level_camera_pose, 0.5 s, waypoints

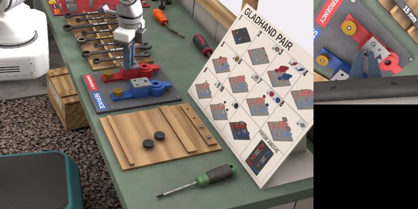R -43 705 1225, 0 100 0, 38 0 93, 9. Base. Camera 775, 3 57 82, 100 -5 0
R489676556500600500538500593009 B500500500

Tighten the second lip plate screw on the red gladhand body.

R488676555500600500600500497000
